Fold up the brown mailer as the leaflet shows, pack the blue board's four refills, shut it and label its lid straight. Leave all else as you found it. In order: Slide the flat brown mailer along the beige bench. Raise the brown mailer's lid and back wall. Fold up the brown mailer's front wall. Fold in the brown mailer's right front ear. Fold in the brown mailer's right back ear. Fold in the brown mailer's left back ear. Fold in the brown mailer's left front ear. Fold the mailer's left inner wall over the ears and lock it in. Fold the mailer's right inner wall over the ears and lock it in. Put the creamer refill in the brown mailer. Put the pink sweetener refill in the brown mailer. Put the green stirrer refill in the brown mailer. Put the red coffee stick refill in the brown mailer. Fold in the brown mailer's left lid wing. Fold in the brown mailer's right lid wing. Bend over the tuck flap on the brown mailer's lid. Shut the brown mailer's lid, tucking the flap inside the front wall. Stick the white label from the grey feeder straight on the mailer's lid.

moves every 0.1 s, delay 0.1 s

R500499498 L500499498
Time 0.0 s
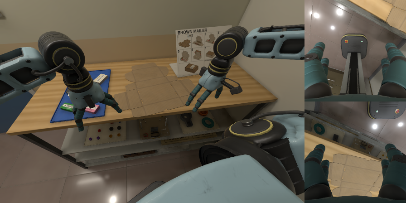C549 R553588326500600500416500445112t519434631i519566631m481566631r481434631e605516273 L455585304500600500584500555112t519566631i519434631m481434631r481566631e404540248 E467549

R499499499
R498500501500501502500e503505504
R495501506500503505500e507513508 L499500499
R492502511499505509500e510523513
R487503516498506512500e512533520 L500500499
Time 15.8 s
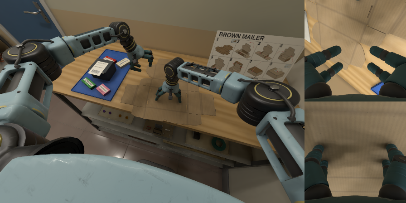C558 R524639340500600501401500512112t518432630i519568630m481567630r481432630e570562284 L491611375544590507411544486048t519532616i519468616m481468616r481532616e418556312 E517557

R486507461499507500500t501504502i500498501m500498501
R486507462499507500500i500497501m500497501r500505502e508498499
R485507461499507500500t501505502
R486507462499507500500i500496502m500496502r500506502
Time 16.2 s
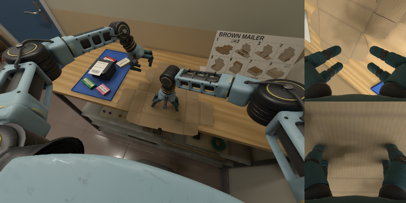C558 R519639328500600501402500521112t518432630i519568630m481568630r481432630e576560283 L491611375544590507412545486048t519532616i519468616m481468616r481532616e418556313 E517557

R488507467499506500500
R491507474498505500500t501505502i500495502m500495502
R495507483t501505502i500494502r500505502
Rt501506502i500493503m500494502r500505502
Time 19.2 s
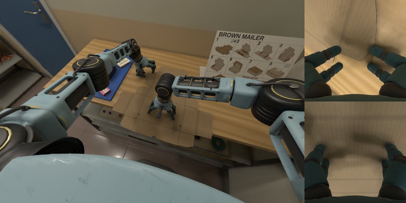C558 R514639318500600500404500529112t518434631i519566631m481566631r481435631e578559283 L496639391544590506411544487047t519532615i519468616m481468616r481532615e452569316 E517557

L507497496
Rt501507502m500490503 L506494496
L505491496
Rt501507503 L505489497
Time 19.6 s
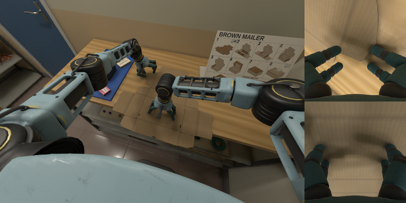C558 R514639318500600500404500529112t519433631i519566631m481565631r481434631e578559283 L497638390543590506411544488049t519533616i519468616m481468616r481532615e451569316 E517557

Rr500509504 L506488497
L507488496
L508487496
Rt500508503m500492503 L509486496
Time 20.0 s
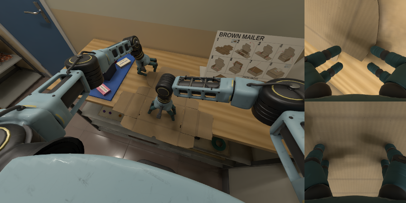C558 R514638318500600500404500529112t519433631i519565631m481565631r481433631e578559283 L498634390543590506411544488049t519533616i519468616m481468616r481532615e448567317 E517557

L511486495t500498499
R502510497i500490503 L513487495t500498498
Rt499508502 L514491495t500497498
Rm500493502 L513494495
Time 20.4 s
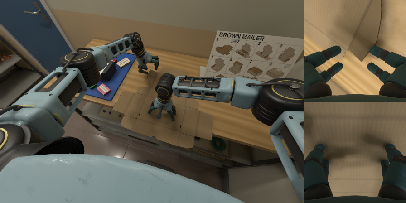C558 R514638318500600500404500529112t519434631i519565631m481565632r481434631e578559283 L501629389543590506411544488048t518532616i519468616m481468616r481532615e446565318 E517557

L507497498
Rr500510503 L499500500
Ri500491504 L489504503t500500501
Rm500493503 L481508506t500501501
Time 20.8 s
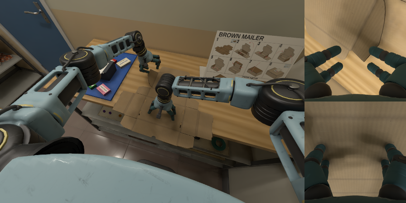C558 R514639318500600500404500530112t519435631i519566631m481565631r481434631e578559283 L502628389543590506411544488046t519530614i519468616m481468616r481532615e446564318 E517557

Rt500505503i500490504m500493503 L479515506
L482522505
Rt499505502i500490503 L489524503t500501500
Rr500508503 L494521501
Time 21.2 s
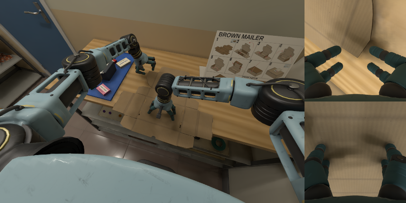C558 R514638318500600500404500530112t519435632i519566632m481566631r481435631e578559283 L495634391544590506411544487047t519531615i519468616m481468616r481532615e446566317 E517557

Rt499505501 L499512500
L500506499
Rt500504501m500494502r500508502
hold
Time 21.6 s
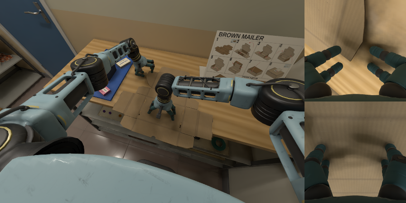C558 R514638318500600500404500530112t519435631i519566631m481566631r481434631e578559283 L494638392544590506411544487047t519532615i519468616m481468616r481532615e451569317 E517557

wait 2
Rt499504502i500491502
Rr500507503
Rt499504502 L500500500
hold
Ri500492503m500495502
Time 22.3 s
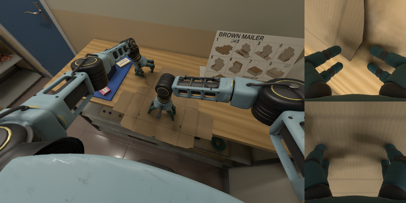C558 R514638318500600500405500530112t519434631i519565631m481565631r481434631e578559283 L494638392544590506411544487047t519532615i519468616m481468616r481532615e452569317 E517557

hold
Ri500493503
Rt500503501
Rm500495502 L505500498500501500500
L512501496500502500500
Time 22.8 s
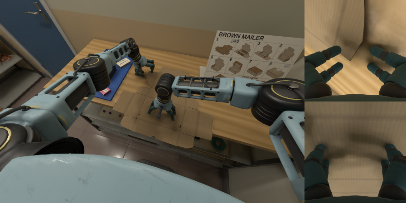C558 R514638318500600500404500530112t519434631i519565631m481566631r481434631e578559283 L494638392544590506411544487047t519532615i519468616m481468616r481532615e453569316 E517557

L519502494
Rt499503501 L521502492e508502500
Rm500496501 L520501492500501500500e499501500
Ri500493502 L517500493e496501501
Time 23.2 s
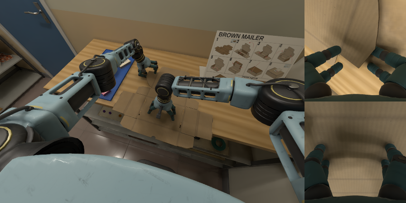C558 R514639318500600500404500530112t519435631i519565631m481566631r481434631e577559283 L500639390544590505411544489047t519532615i519468616m481468616r481532615e458569316 E517557

L513497495502501500500t500498499i500503499m500503499r500497499
L507492496505502500500t500494498i500509497m500510497r500490497
Ri500494503m500496502 L502485494510504499500t500489496i500515494m500516494r500484494
L499478491514506497500t500485494i500521490m500521490r500479490
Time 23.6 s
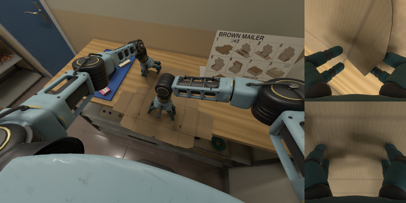C558 R514638318500600500404500530112t518434631i519566631m481566631r481434631e577559283 L504637389544590508411544492039t519528614i519474614m481473614r481526614e452568316 E517557

Rt500502501 L498475489517507495500t500490496i500513494m500513494r500487494
L498475487517509493500t500504498i500492499m500492499r500508500
Rr500507502 L498478487516510491500t500505498i500489501m500489501r500511502
Ri500494502 L497479487516510490500t500504498
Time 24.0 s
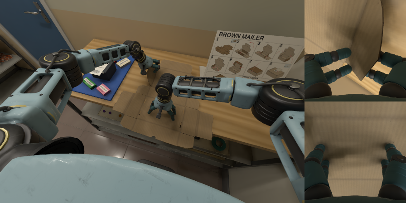C558 R514638318500600500404500529112t519434631i519566632m481566631r481434631e578559283 L503629386550584522413549510024t519523611i519483609m481483609r481517609e431564316 E517557

Rt499502501 L496480488515510489500t500497498i500499500m500499500r500501500
L495481488515510488500t500495498i500502500
Rr500506503 L494483488513512486500t500499499i500502499m500502499r500498499
L493485489513513485500t500496497i500508495m500508495r500492495
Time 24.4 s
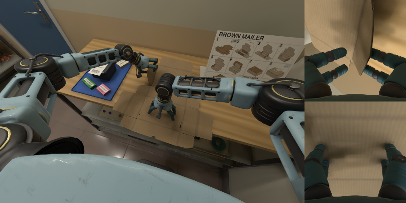C558 R514638318500600500404500530112t519434631i519565632m481566631r481434631e578559283 L502621382564571530423556531028t519523609i519479609m481479609r481521609e418564311 E517557

L493486489512514484500t500492495i500512492m500513492r500487492
Ri500495501m500497501 L494488490512514483500t500488492i500516488m500517488r500483487
L494488490511515483500i500511492m500512492r500488491
Rr500507502 L493489491511515483500t500489493i500511496m500510496r500489496
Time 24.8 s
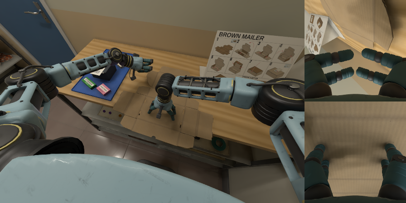C558 R514638318500600500404500529112t518434631i519565631m481565631r481434631e578559283 L500616378581552527442564551008t519516607i519492601m481492601r481507601e410570305 E517557

Ri500496502 L493489490511517482500t500498502i500497508m500497508r500504508
Rt500502500m500497501 L493491489511518481500t500498503
L493491489511520481500t500498503i500498508m500500506r500500506
Rm500497501 L494491488511521480500t500497502m500502503
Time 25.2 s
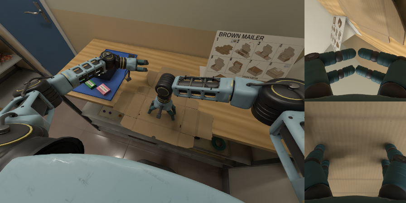C558 R514638318500600500404500529112t519434631i519566631m481566631r481434631e578559283 L497611374594530514469565570003t519512608i519492607m481492607r481509607e409579301 E517557

L494491487511521480500t500496500i500504501m500504501r500496501
Rr500506502 L494491486512521481500t500495500r500497500
L494490484513521482500t500498499i500501499m500501499r500499499
L495490483513521482500i500503498m500503498r500497498
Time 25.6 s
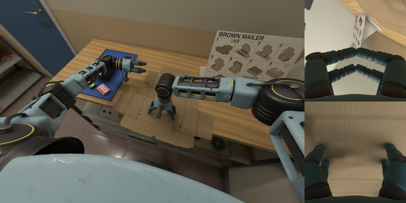C558 R514638318500600500404500529112t519434631i519566631m481566631r481434631e578559283 L494607369599506491504557582000t519507609i519494609m481494610r481507610e417585302 E517557

Rt499501501 L494491480514521483500t500499499m500504498r500496498
Rm500498501 L493491477516520485500m500504498
L492491473520518487500
L490491469522516488500t500498499
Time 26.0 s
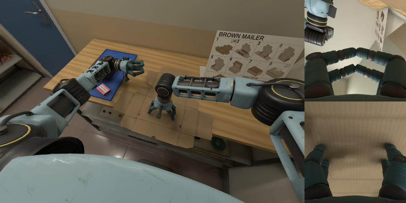C558 R514638318500600500404500529112t518434631i519566631m481566631r481434631e578559283 L491604361594490467534537586000t519508609i519495609m481494610r481506610e429585307 E517557

L489493466524513489500
L488495463526509490500t500499499m500503498r500497498
L489497463526506491500r500498498
Rm500497502 L490499467523504493500m500502498
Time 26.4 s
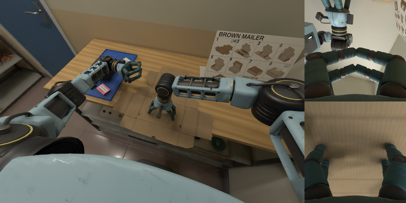C558 R514638318500600500404500529112t518434631i519566631m481566631r481434631e578559283 L487601349587490451549504587000t519508609i519495609m481494610r481506610e425586305 E517557

L494500479514502496500
Rt500501501i500496501 L500501498501501500500
L507501516489500504500i500502499
Rm500498501 L512501530479499507500
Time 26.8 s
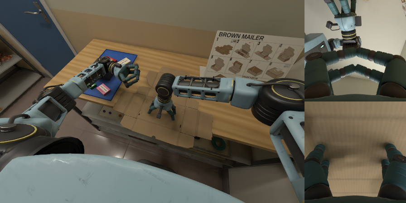C558 R514638318500600500404500529112t518434631i519566631m481566632r481434631e578559283 L485601344585493448551491585000t519508609i519495609m481494609r481506609e417587301 E517557

L514502535475496510500r500498498
L514504535474492511500t500499499m500502498
L514507533475489513500
L513510531476486513500
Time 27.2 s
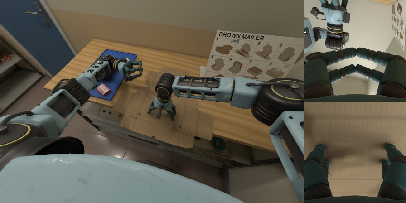C558 R514638318500600500404500529112t519434632i519566631m481566632r481434631e578559283 L489602356589488456545522586000t519508609i519495609m481494609r481506609e429585308 E517557

Rm500498500 L512512530477485514500
Rr500505503 L511514528478484515500r500499498
Rt500501500i500497502 L510514525480486515500m500501498
R502510498500499500500 L508512520484488513500t500499499
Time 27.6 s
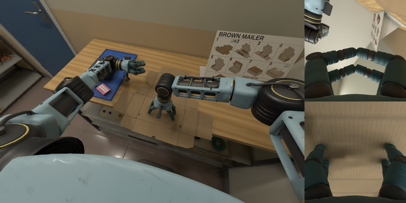C558 R514638318500600500404500529112t519434631i519566631m481566631r481434631e578559283 L494606367597494475524552582000t519508609i519495609m481494609r481507609e433584309 E517557

L506508514489492509500m500501499r500498499
Rr500506502 Li500501498
Ri500497501 L501502503498498502500
Rt499501500
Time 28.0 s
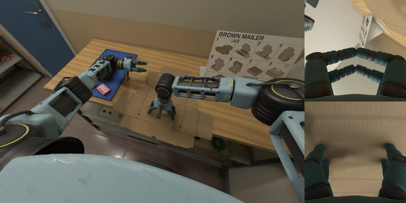C558 R514638318500600501404500529112t519434631i519566631m481566631r481434632e578559283 L495609372599501484512563576000t519508609i519495609m481493608r481507608e432584309 E517557

Rr500506501 Lm500502499
L501500499i500502499
Rm500498501
hold
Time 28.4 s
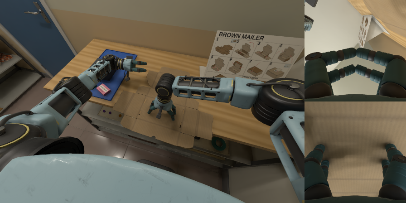C558 R514638318500600500404500529112t518434631i519566631m481566631r481434631e578559283 L495609372599501484511564576000t519508608i519495608m481493608r481507608e431584309 E517557

Rr500505502
L501501501498499503500t500500499i500501499m500501499r500499499
L501503504495497508500t500502500i500497500m500497500r500503500
L500505508490494515500t500508501i500490501m500490501r500510501
L500507512485491522500t500509501i500488501m500489501r500511501
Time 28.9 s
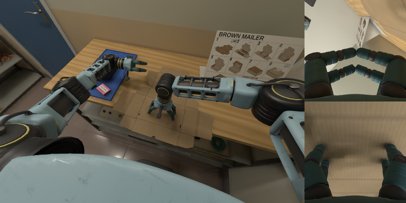C558 R514638318500600500404500529112t518434631i519566631m481566631r481434631e578559283 L496610373599506486506567574000t519509608i519493608m481492608r481508608e430584308 E517557

Rt500501501 L500509515481490527500t500510500i500487500m500488500r500512500
L501509517479489530500r500508500
L501509517479487530500t500507500i500491500m500492500r500508500
Rm500498502r500505503 L502509517480485530500
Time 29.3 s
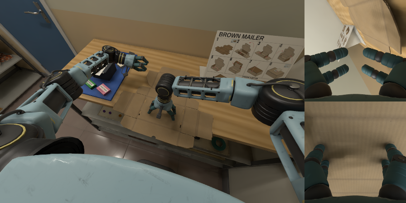C558 R514638318500600500404500529112t519434631i519566631m481566631r481434631e578559283 L495614378593536493474579555025t519520609i519480609m481479609r481521609e425578310 E517557

L501510517482483529500t500506502i500494502m500494502r500506502
L501510517484480528500
L502510517485478528500t500505504i500495504m500495504r500505504
L503510517486477528500
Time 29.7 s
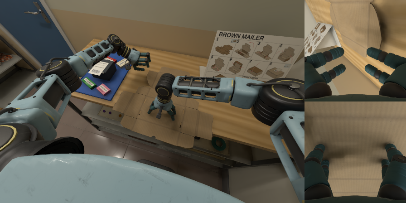C558 R514638318500600501404500529112t519434631i519566631m481566632r481434632e578559283 L495618384576565500437573528037t519526611i519474611m481474611r481527611e427570313 E517557

Rm500498500 L503511516487477527500t500505504i500495504m500495504r500505504
Rt499502501 L503513515489479524500i500496503
L502517511492483519500
Rr500506501 L503523507495490512500
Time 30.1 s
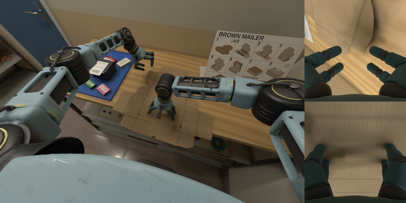C558 R514638318500600501404500529112t518434631i519566631m481566631r481434632e578559283 L495623390551586505414551497047t519532615i519469615m481469615r481531615e437563317 E517557

L503526502497495506500
Rt500502500 L503524500
L501517499
L501509499
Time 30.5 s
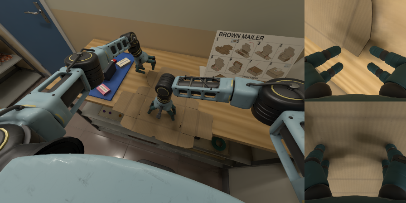C558 R514638318500600500404500529112t518434631i519566631m481567631r481434631e578559283 L496632391544590505411544490048t519532615i519468615m481468615r481532615e448565318 E517557

Rm500497501r500505502
Rt500501501i500496501 L500501499
hold
Rm500497501r500505502
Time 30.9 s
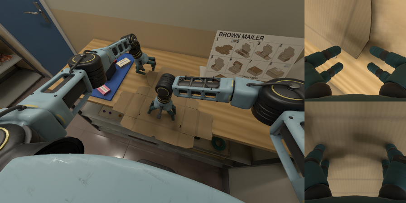C558 R514638318500600500404500529112t519434631i519566631m481566631r481434631e578559283 L496633391544590505411544490048t519532615i519468615m481468615r481532615e450566317 E517557

Rm500497501 L500501499
L501503499
Ri500496502 L501506499
L501510499
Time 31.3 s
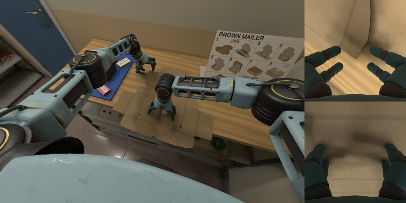C558 R514638318500600500404500529112t519434631i519566631m481566631r481434631e578559283 L496634391544590505411544490048t519532615i519468615m481468615r481532615e451566317 E517557

L501511499
L501510498
Rt499502501r500505503 L501506498e513502496
hold
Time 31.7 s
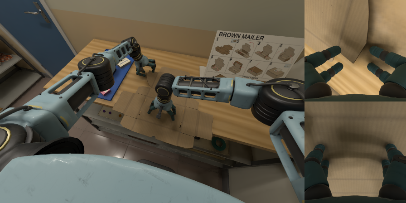C558 R514638318500600500404500529112t519434631i519566631m481566631r481434631e578559283 L496637391544590505411544490048t519532615i519468615m481468615r481532615e457568316 E517557

Rm500497502
L500501499
hold
Rt500502501 L500500499
L503500498
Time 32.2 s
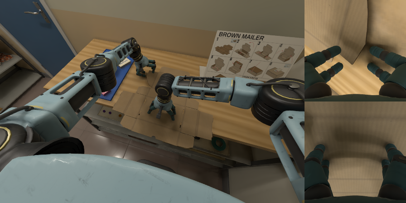C558 R514638318500600501404500529112t518434631i519566631m481566631r481434632e578559283 L496638391544590505411544490048t519532615i519468615m481468615r481532615e459568316 E517557

Rm500496501r500505501 L508501497e495500500
L514502495e491500500
L516502493e490502501
Ri500496502 L518501493e495502499
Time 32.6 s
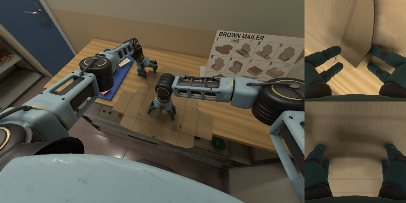C558 R514638318500600501404500529112t519434631i519566631m481566631r481434631e578559283 L499638390544590505411544490048t519532615i519468615m481468615r481532615e457568316 E517557

L517500494e498501499
L513499494500500501500t500498499i500503499m500503499r500497499e502499500
L509498496500500504500t500496498i500506498m500506498r500494498e507496498
L505497497501501505500t500492497i500512496m500512496r500488496e503496499
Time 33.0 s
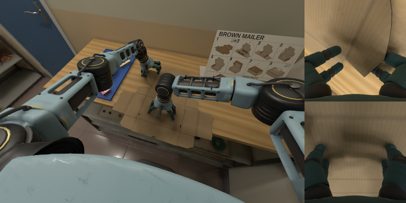C558 R514638318500600500404500529112t519434631i519566631m481566631r481434631e578559283 L504638388543590505410543490046t519531615i519469615m481470615r481531615e456569316 E517557

Rt500502500 L503497498503502505500t500488496i500517493m500517493r500483493
L502498497505504502500
L501498497506504500500t500502498i500495499m500495499r500505499
L501499496507505498500t500504497i500492500m500491500r500508500
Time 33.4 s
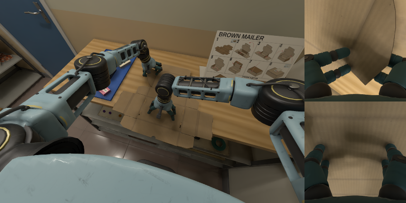C558 R514638318500600500404500529112t519434631i519566631m481566631r481434631e578559283 L505638388539592507408539494020t519521611i519485609m481485609r481515609e454568317 E517557

L501498497507505497500t500504497i500492500m500492500r500508500
L500499497507505497500t500498497i500499499m500499499r500501499
Rr500505502 L499498498507504497500t500497498
Rt499502501 L499498498507504497500t500498500i500503499m500503499r500497499
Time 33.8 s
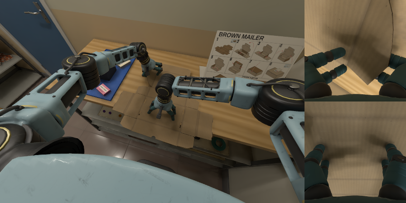C558 R514639318500600500404500529112t519434631i519566631m481566631r481434631e578559283 L505637387542590513409542503031t519524608i519477609m481477609r481523609e445567317 E517557

L498498498507504497500t500495498i500509496m500509496r500491496
Rm500496502 L499498497507505497500t500492496i500513492m500513492r500487492
L499498498506504498500t500489492i500516488m500516488r500484488
L499498498505504498500t500491493i500512491m500512491
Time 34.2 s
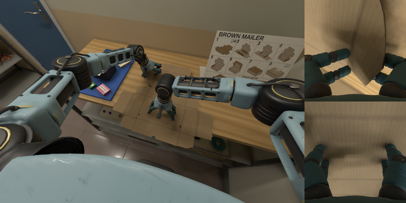C558 R514638318500600500404500529112t518434631i519566631m481566631r481434631e578559283 L505637387546587519411545512015t519518607i519487604m481487604r481514605e438568316 E517557

Rt500502502 L498498499503504498500t500489493i500511495m500510495r500488494
L498498499502504498500t500492496i500505500m500507499r500492499
Ri500495501 L497498499502504498500t500493495i500505499m500509497r500490496
L496499499502504498500i500507497m500510494r500490494
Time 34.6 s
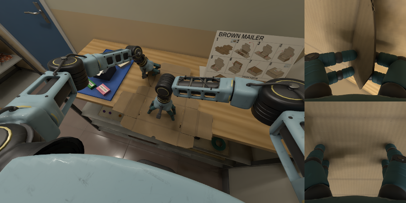C558 R514638318500600500404500529112t519434632i519566631m481566631r481434631e578559283 L505636386549585520413546518000t519511605i519495602m481491604r481508604e435568316 E517557

L496499499502504499500t500495496i500508495m500511491r500490492
R502510498t500503500r500505502 L496499500502503499500i500508494r500490491
L497499500501503499500t500496497
Ri500496502 Li500508493
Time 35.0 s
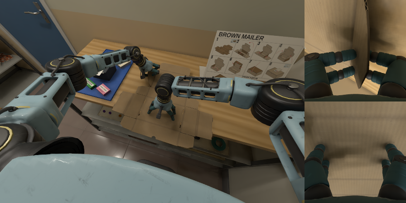C558 R514638318500600500404500528112t518434631i519566631m481567631r481434631e577559283 L504635386552583520415548523000t519509605i519494603m481493604r481507604e433569315 E517557

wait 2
Ri500495502 L497500501t500497498
Rt500502501
Rm500495502r500504502
Li500509492
hold
Rr500504502 L497496500502501499500m500510490r500490490
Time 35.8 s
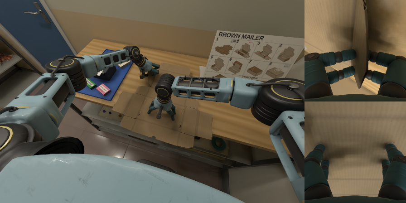C558 R514638318500600501404500528112t518434631i519566631m481567631r481434631e577559283 L504635386553582519416548524000t519509606i519494603m481493604r481507604e432569315 E517557

L496490498504503495500t500498498
Rm500494502 L494483495507505489500
L492476492510508483500t500498499
Ri500494503 L491472489512511480500i500509491r500490491
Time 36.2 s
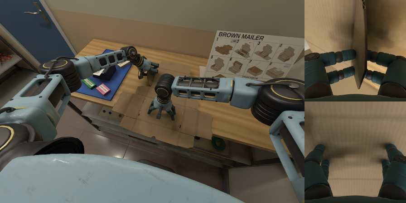C558 R514638318500600501404500528112t518434631i519566631m481566631r481434632e577559283 L504631385561576522421554531000t519509606i519495603m481493604r481507604e428569314 E517557

L490472488512513478500m500509491
L490474488512515478500
L490476487511516478500m500509492
Rt500502502i500494502 L490478487511518479500
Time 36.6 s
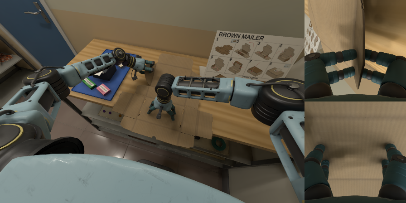C558 R514638318500600501404500528112t518434631i519566631m481566631r481434632e578559283 L502621380581554520444566550000t519510607i519495603m481493603r481507603e417574308 E517557

L489480486511519481500r500490492
Rr500504501 L489481485512521482500t500497497
Rt500502501 L490482485511522482500
L490483485511521482500
